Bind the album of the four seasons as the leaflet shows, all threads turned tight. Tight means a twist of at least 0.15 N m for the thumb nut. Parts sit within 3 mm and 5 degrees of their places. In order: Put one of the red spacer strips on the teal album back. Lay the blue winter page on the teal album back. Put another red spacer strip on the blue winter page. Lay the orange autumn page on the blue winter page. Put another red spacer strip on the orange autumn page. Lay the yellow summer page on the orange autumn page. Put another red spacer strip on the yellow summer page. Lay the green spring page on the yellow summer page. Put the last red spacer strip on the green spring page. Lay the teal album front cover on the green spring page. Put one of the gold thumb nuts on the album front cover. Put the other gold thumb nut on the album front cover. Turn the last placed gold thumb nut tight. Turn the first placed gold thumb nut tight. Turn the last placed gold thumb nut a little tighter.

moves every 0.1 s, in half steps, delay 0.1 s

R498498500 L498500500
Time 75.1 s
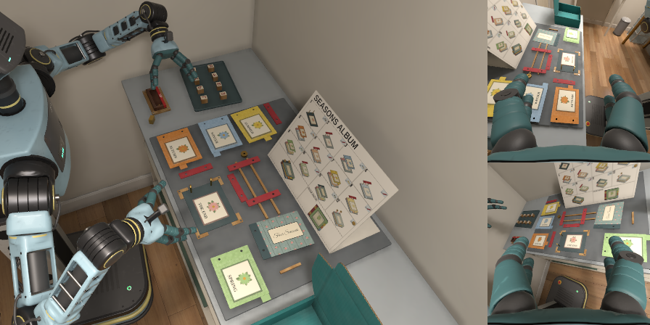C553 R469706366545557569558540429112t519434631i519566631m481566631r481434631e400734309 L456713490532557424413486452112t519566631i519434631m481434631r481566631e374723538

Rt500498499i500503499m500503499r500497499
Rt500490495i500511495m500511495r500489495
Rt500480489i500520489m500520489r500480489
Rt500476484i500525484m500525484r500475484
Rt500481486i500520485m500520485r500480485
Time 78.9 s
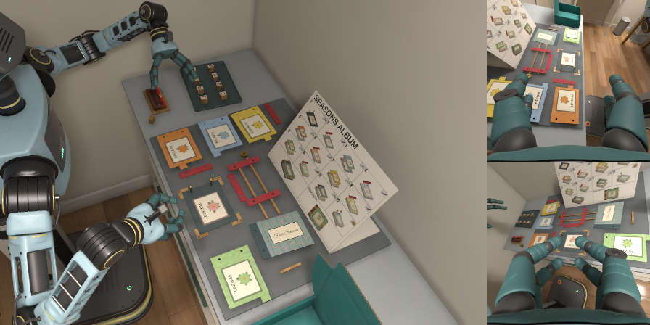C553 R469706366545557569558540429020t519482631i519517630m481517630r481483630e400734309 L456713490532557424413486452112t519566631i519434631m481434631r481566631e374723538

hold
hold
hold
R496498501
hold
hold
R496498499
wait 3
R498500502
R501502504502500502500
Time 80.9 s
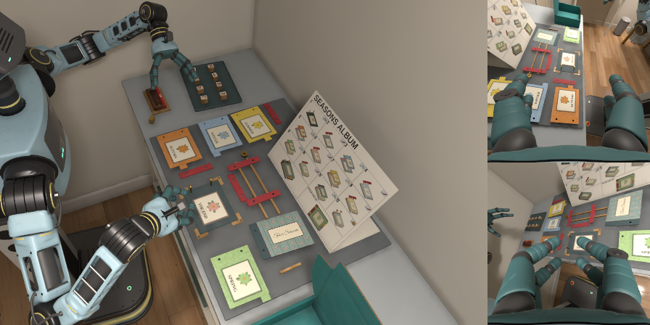C553 R474711376537555575552555434022t519481631i519519631m481519631r481481631e408739315 L456713490532557424413486452112t519566631i519434631m481434631r481566631e374723538

R517528620511492529500e571518555
R508528634507490528500e577512562
R499526649501488527500e581504567
R487526658495488524500e584494572
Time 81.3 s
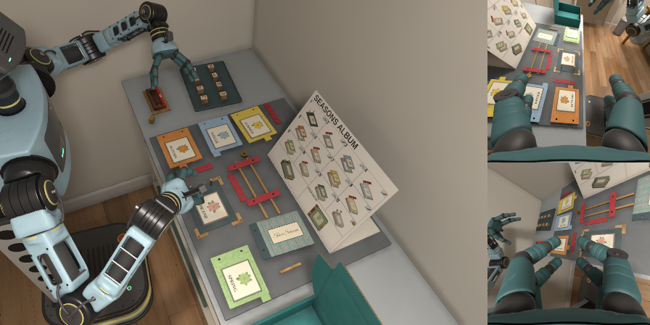C553 R478717396524555580544568441022t519481631i519519631m481519631r481481631e420742324 L456713490532557424413486452112t519566631i519434631m481434631r481566631e374723538

R474526662488486520500e585482574
R460530661483488515500e583472576
R451536653476488509500e581462575
R443544642471490504500e575450572
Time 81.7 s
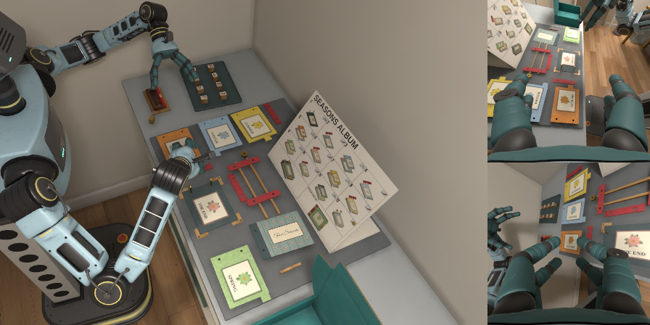C553 R475722424509562578539570440022t519481631i519519631m481519631r481481631e435739336 L456713490532557424413486452112t519566631i519434631m481434631r481566631e374723538

R443552625466494497500e570442571
R446560606463498491500e562434565
R455568583461500482500e555430562
R468572561460502476500e548426556
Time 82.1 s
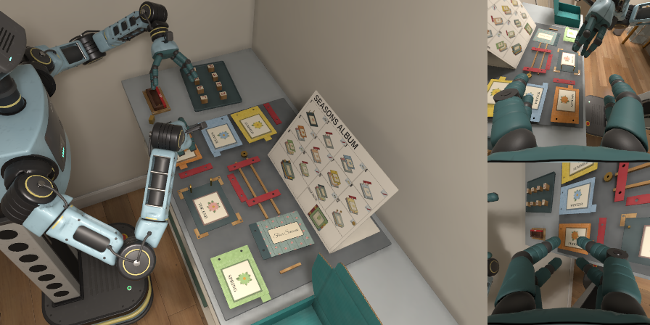C553 R465731448506576564542557429022t519481631i519519631m481519631r481481631e447730349 L456713490532557424413486452112t519566631i519434631m481434631r481566631e374723538

R482572539463506472500e541424551
R498568520465508471500e533426541
R513564505467510469500e526430536
R522556492471510470500e518436532
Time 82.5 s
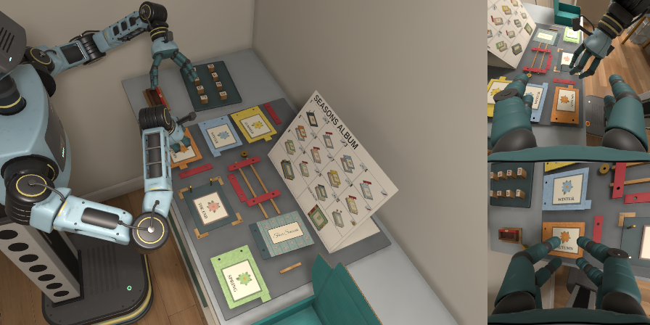C553 R462744456520587544546532417022t519481631i519519631m481519631r481481631e455717358 L456713490532557424413486452112t519566631i519434631m481434631r481566631e374723538

R529546485475510471500e515438527
R532536482481508474500e510448520
R531526480484506476500e507456516
R526518481487506481500e504470511
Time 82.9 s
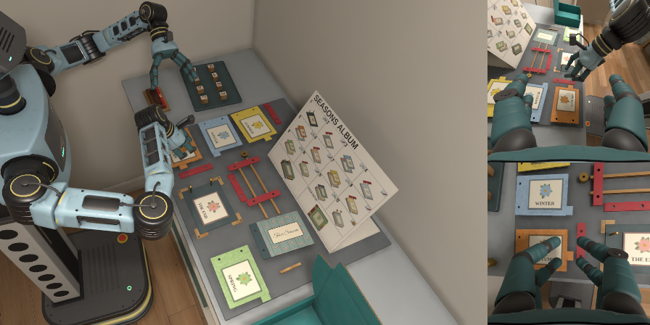C553 R467754454538588528545510411022t519481631i519519631m481519631r481481631e458706363 L456713490532557424413486452112t519566631i519434631m481434631r481566631e374723538

R517510485492504488500e502478511
R510504492495502493500
hold
hold
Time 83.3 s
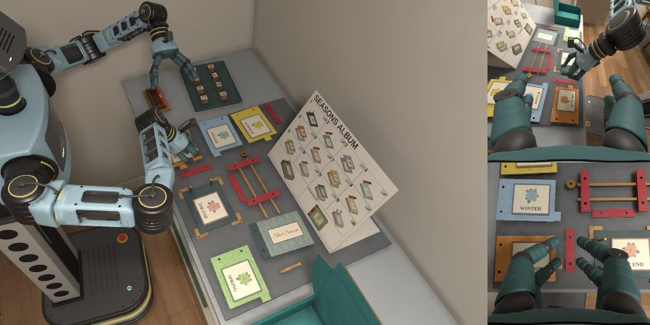C553 R471756452546586522543500410022t519481631i519519631m481519631r481481631e459702365 L456713490532557424413486452112t519566631i519434631m481434631r481566631e374723538

L498498498
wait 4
R499498496
hold
hold
hold
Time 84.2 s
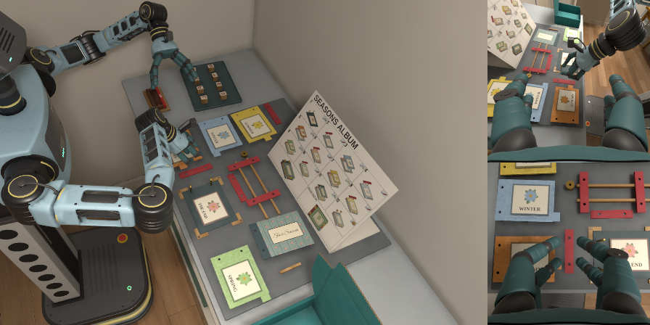C553 R471756452547586522543500410022t519481631i519519631m481519631r481481631e459701364 L456713490532557424413486452112t519566631i519434631m481434631r481566631e374723538

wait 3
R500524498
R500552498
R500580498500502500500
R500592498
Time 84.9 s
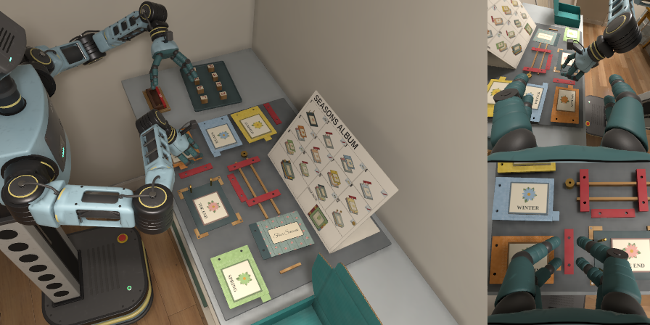C553 R472760452547586522543500410022t519481631i519519631m481519631r481481631e458703365 L456713490532557424413486452112t519566631i519434631m481434631r481566631e374723538

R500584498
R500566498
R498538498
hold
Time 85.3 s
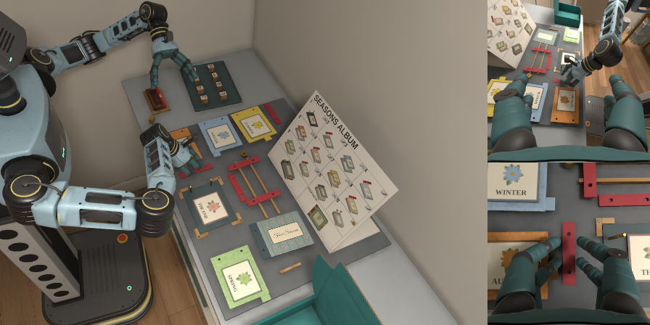C553 R472774452547586521542500409022t519481631i519519631m481519631r481481631e457710366 L456713490532557424413486452112t519566631i519434631m481434631r481566631e374723538

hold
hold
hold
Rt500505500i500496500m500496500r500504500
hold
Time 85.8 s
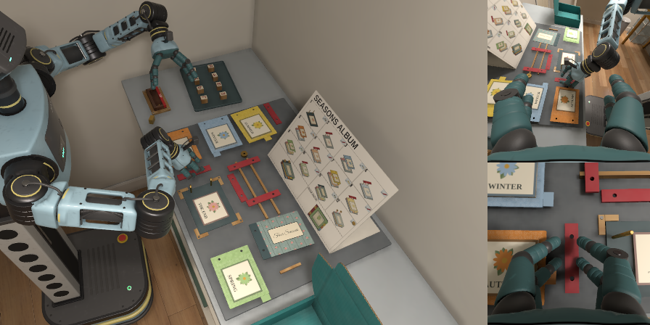C553 R472777452547586521542500409022t519481631i519519631m481519631r481481631e457711366 L456713490532557424413486452112t519566631i519434631m481434631r481566631e374723538

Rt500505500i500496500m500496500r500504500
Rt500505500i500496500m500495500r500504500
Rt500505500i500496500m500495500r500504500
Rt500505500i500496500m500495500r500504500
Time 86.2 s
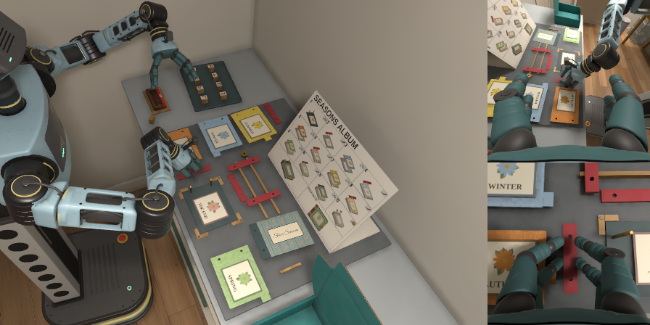C553 R472777452547586521542500409012t519487631i519515631m481516631r481485631e457711366 L456713490532557424413486452112t519566631i519434631m481434631r481566631e374723538

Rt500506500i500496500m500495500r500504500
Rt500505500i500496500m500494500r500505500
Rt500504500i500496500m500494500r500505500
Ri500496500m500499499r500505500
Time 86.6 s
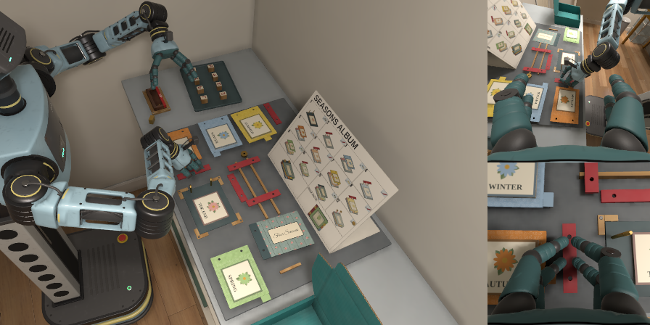C553 R472776452547586521542500409001t519493631i519511631m481513632r481489631e457711366 L456713490532557424413486452112t519566631i519434631m481434631r481566631e374723538

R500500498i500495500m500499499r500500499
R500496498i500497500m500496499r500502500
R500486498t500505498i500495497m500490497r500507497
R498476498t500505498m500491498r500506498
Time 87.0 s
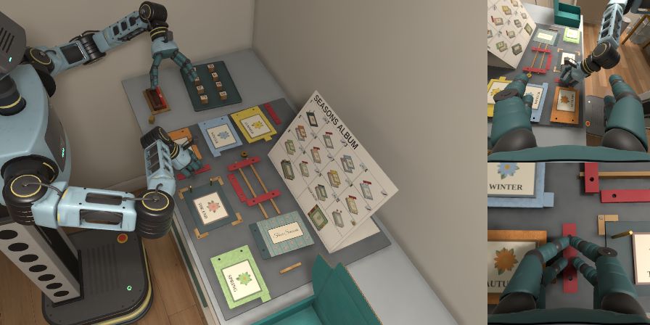C553 R472776452547586521542500409000t519494632i519508632m481513632r481490631e457711366 L456713490532557424413486452112t519566631i519434631m481434631r481566631e374723538

R498466498i500496498m500492497r500507497
R498464498i500496498 L496498497
R498468498
hold
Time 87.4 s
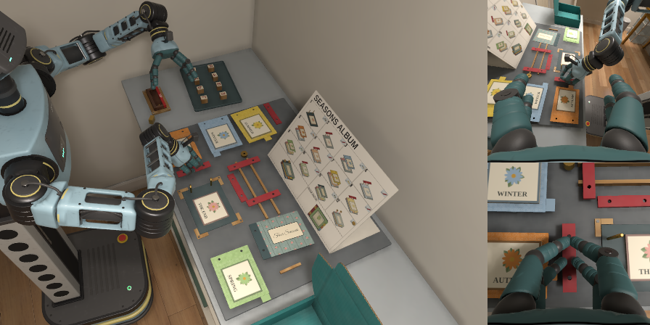C553 R472771451547586521542500409000t519496631i519508631m481512632r481489632e458709366 L456713490532557424413486452112t519566631i519434631m481434631r481566631e374723538

hold
Rt500503498i500496498
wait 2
R498486489t500502499
R496474479
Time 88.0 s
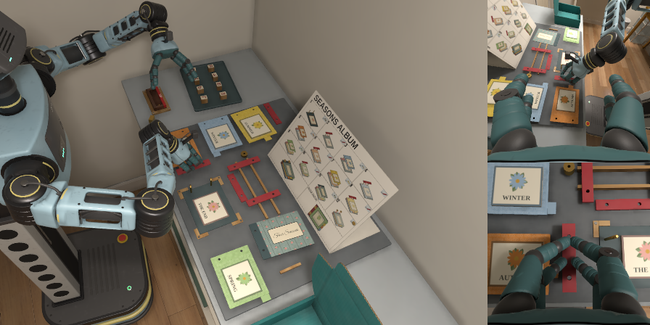C553 R472769452547586521542500409000t519496631i519509631m481511632r481489632e458708365 L456713490532557424413486452112t519566631i519434631m481434631r481566631e374723538

R494470456502500500500
R494476438
R494482436502502502500
R496488448t500502499
